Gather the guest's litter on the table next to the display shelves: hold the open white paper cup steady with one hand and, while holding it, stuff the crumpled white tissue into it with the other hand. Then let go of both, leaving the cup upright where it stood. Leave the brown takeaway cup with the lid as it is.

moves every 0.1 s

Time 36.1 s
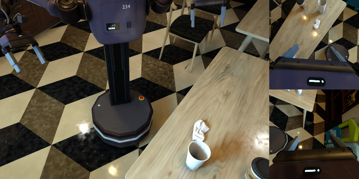C548 R400632394543574449465461415110e352600502 L577619448510591459402515509110e576578549

R500499501 L500500501
R500501501 L500502501
R500506501e500507500 L500506501e500507500
R500513501e500514500 L500512501e499514500
R500518501e500520500 L500518501e499520500
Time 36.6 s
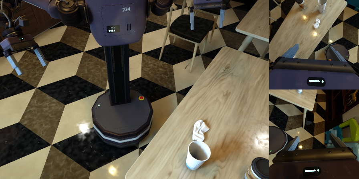C548 R400637394543574449465461415110e352603502 L576623448510591459402515509110e576581548

R500523501e500522500 L501523501e501523500
R501527501e500523501 L501528501e503525501
R501524501e500521501 L500525501e502523501
R500521501e500520501 L500521501e500521500
R500520501e500521500 L500519501e499520500
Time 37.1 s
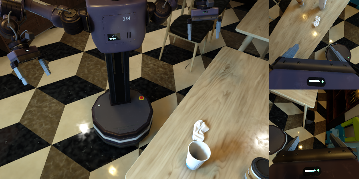C548 R400650394543574449465461415110e352615502 L577636448510591459402515509110e577594549

R500519501e500521500 L500519501e499520500
R500520501e500521500 L500521501e500521500
R500520501e500521500 L500520501e500521500
R500520501e500522500 L500520501e500521500
R500521501e500522500 L500521501e500521500
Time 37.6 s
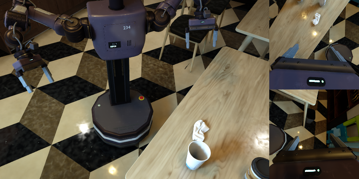C548 R400662394543574449465461415110e352627502 L577648448510591459402515509110e576605549

R500521501e500521500 L500521501e500521500
R500519501e500521500 L500519501e500521500
R500515501e500521499 L500515501e498519500
R500509501e499515499 L500509501e497512500
hold
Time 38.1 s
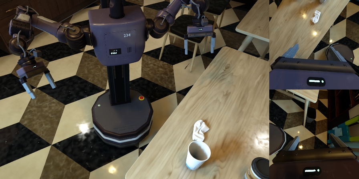C548 R400670394543574449465461415110e352638502 L577656448510591459402515509110e576616548

hold
hold
hold
hold
R513503497500500498500 L502505495499501501482
R527506492500500496500 L503511489498502502500
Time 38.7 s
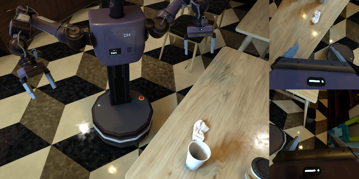C548 R402670394544574449465462415110e352638501 L577657447510590458402515510110e577616548

R538509488500500494500 L504516483497503502500
R545511486500500492500 L505518479497503502500
R548512486500499491500 L505518478496503503500
R548511485500499491500 L505518478496503503500
R547510485500500492500 L504518479496503503500
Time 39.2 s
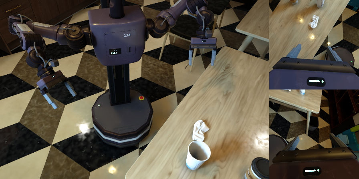C548 R426676386554567450461468414110e347642484 L579666436502588453402511515092e585620542

R547511486500500492500 L504519479496503503500
R547511486500500491500 L504518479496504503500
R547510486500499491500 L505518479496504503500
R547511486500499492500 L505518479496503503500
R547511485499500492500 L504518479496503502500
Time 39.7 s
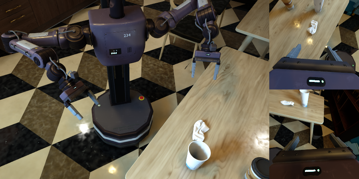C548 R452683378565558451457475413110e348650457 L582677423494584447402506521092e592626535

R547510485499500491500 L504518479496503502500
R547510486500500491500e517524458 L504518479496503503500
R546511486500500492500e521523460 L504518480496503503500
R546511485500500492500e525523462 L504518480496503503500
R546511485500499491500 L503518479496504503500
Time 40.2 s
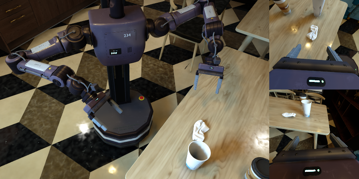C548 R479689370573548451454483413110e359663434 L585687411486580442404503527092e598632527

R546510485500499491500 L502519479497504503500
R546510485499500492500 L501519480497503503500
R546511485499500492500 L500519480497502502500
R545510485500500491500 L499520481498501501500
R545510485500500491500 L499520481
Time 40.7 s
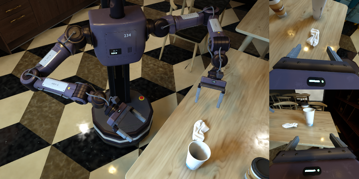C548 R505695362580535452452492413110e378677420 L586699399479576439405500532092e604645517

R545510485499500492500 L498519482
R545510484499499492500 L496518484
R544510483500499492500 L495513489
R543509482500500492500 L496508494
R542509482499500494500 L497503498
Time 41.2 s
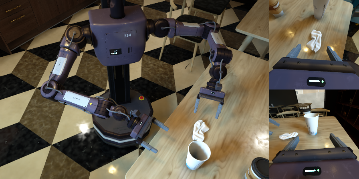C548 R531701353585523453452500412110e401688413 L585707391479576439405500532092e605661508

R540509482
R530506484 L499499501
R518504489
R506501494
hold
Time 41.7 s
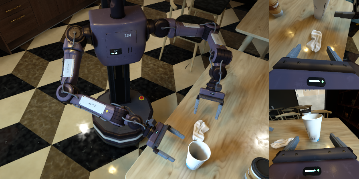C548 R546705346586521453452500412110e417689410 L585708391479576439405500531092e605662507

R498498500
hold
hold
hold
R498498501 L499499502
L499498503
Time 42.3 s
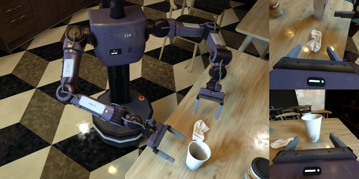C548 R546705346586521453452500412110e417689410 L585708391479576439405500531092e605661508

R498498501
hold
hold
R508501496 L497507495
R519503491 L494515488
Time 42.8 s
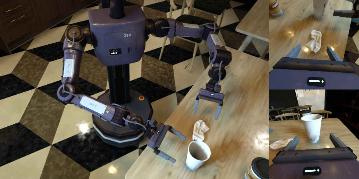C548 R549705345586521453452500412110e418689410 L584710390479576439405500531092e605662507

R528505487 L492521483
R532506484 L492523481
R531504485 L491521484
R526503488 L492516488
R518501491500501499500 L495510491
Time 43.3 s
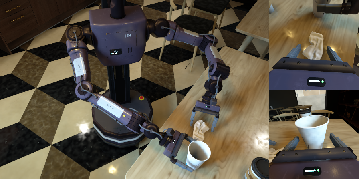C548 R565708337586521453452500412110e440685411 L581721380479576439405500531092e603674497

R511501495 L497507495
R504500498 L497503498
hold
hold
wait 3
R499499501500500500460 L500499501500500500460
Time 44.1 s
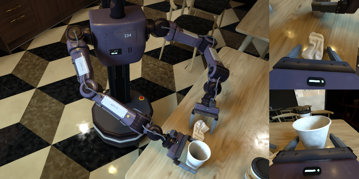C548 R567709336586521453452500412110e445683412 L580722379479576438405500531092e602676496

R499498501500500500460 L500499501500500500460
R499498501500500500460 L499498501499500499460
hold
L499499501500500500460
R498499501500500500464 L499499501500500500460
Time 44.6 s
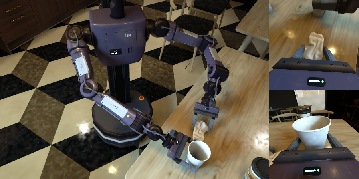C548 R567709336586521453452500412086e446683412 L580722379480576438405500531058e602676496

L499499501500500500490
L499499501500500500490
L499499500500500500490
L499499500500500500490
L499499501500500500490
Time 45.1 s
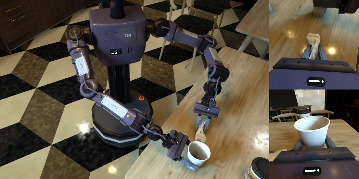C548 R567709336586521453452500412067e445683412 L580722379480576438405500531024e602676496

L499499501500500500490
L499499501500500500490
L499499501500500500493
L499499501500500500494
L499499501500500500495
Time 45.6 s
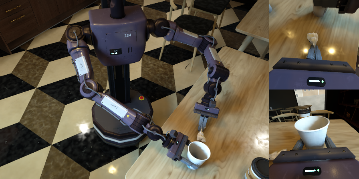C548 R567709336586521453452500412066e445683412 L580722379479576438405500532003e602676496

hold
hold
L500494501
L500487502500500499500
L500475502501500499500
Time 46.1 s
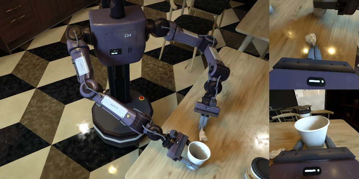C548 R567709336586521453452500412066e445683412 L580720379480576438405500532002e602675496

L500463503502501499500
L499454503503501499500
L498450502503500499500e501484478
L496450497503500499500e501476475
L495452490503501499500e498474469
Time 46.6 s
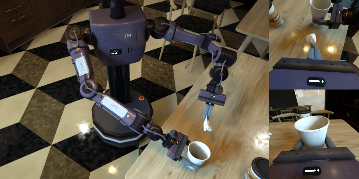C548 R567709336586521453452500412066e445683412 L580696380481579442405500532002e603667487

L490455482503501499500e494471462
L486461473503500499500e490465458
Re504499501 L483469465502500498500e485463459
L481478460502500498500e480466459
L480486458502500499500e475469459
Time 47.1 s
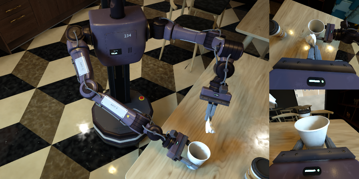C548 R567709336586521453452500412065e445683412 L573678363481583447406500533002e597649466

L480494457502500498500e471468463
L483498463e472475468
L488499474500500499500e477482477
L493500486e485489486
hold
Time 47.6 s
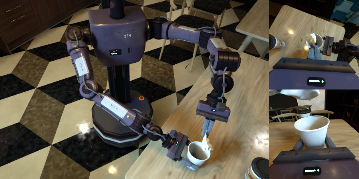C548 R567709336586521453452500412066e445683412 L566677346483585450406500533002e585636452

R499498502 L498499501500500500500
hold
hold
hold
hold
L497500501
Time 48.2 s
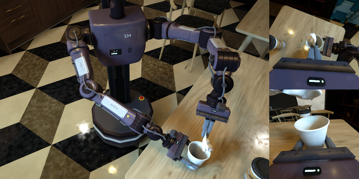C548 R567709336586521453452500412065e445683412 L566677346483585450406500533002e585636452

hold
R497498501 L497499501
hold
hold
R499499502500500500497 L498506499503500500500
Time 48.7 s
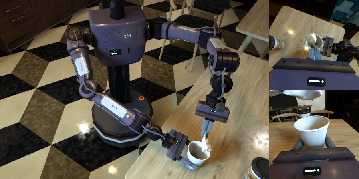C548 R567709336586521453452500412065e445683412 L565677346483585450406500533002e585636452

L498514496506500499500e482493485
L496522493508500499500e475490481
L496524492509499498500e467491476
L496525492508500499500e465498475
L496525491505500499500
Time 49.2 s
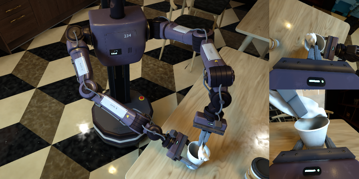C548 R567709336586521453452501412065e445683412 L564689341484591463406496533002e572633442

L496526492503500500500
L495526493502500500500
L496525494
L496522495501500500500
L497516498
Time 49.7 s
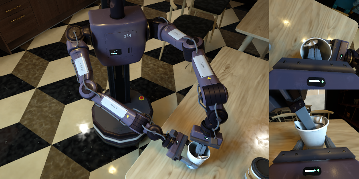C548 R567709336586521453452500412064e445683412 L563703336483593467406495533002e561639434

L497510499
L498505502
L498501503
hold
hold
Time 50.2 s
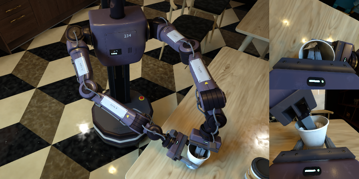C548 R567709336586521453452500412064e445683412 L562706335483593467406495533002e559641433

hold
hold
L498499505
L498499506
hold
L499499504
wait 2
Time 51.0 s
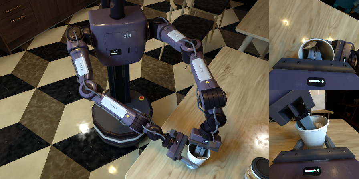C548 R567709336586521453452500412064e445683412 L562706336483593467406495533002e561641433

L498500503500500500520
hold
hold
hold
hold
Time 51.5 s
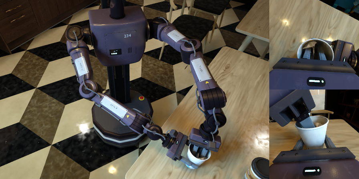C548 R567709336586521453452500412064e445683412 L562706336483593467406495533022e561641433

L499499504
L499497505
L501490507
L502481509
L504470513
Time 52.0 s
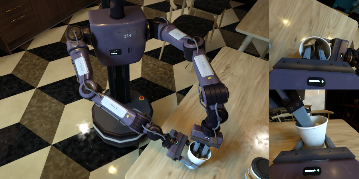C548 R567709336586521453452500412064e445683412 L563701338483593467406495533022e564639435

L505462516498500500500e518478515
L507456518494499501500
L507455519490499502500
L506456522486500502500
L503460524486500502500
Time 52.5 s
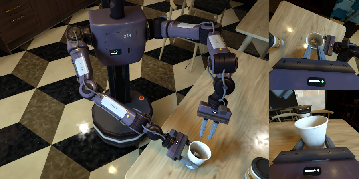C548 R567709336586521453452500412064e445683412 L567677348482585451405499532022e584630453

L501469522488500502500
L499480516492500501500
L499491508
hold
hold
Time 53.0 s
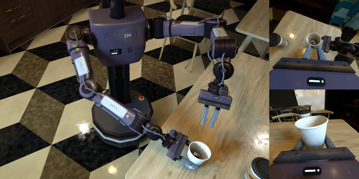C548 R567709336586521453452501412064e445683412 L568670353481580443405501532022e593631464

L499500502
hold
hold
hold
hold
L499499499
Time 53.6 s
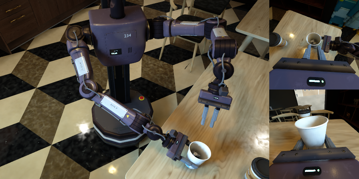C548 R567709336586521453452500412064e445683412 L568670353481580443405500532022e593631465

L499499498
L499499499
hold
hold
R499499501499500500540 L498499501499500500540
R499499501499500500540 L498499501499500500540
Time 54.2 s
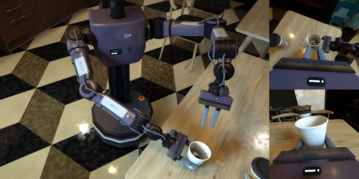C548 R567709336586521453452500412064e445683412 L568670353481580443405500532022e593631464

R499499501500500499540 L499499501500500500540
R498499501500500499540 L500499501500500500540
R498499501500500500540 L499499501500500500540
R499498501500500500531 L498499501500500500534
hold
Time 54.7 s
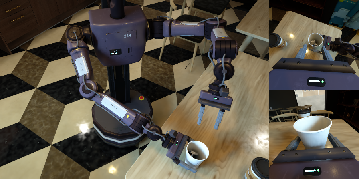C548 R567709336586520453452500412104e445683412 L568670353481580443405500532060e593631464

L499499501
hold
hold
R496498503 L499499503
R489496507 L501498506499500500500
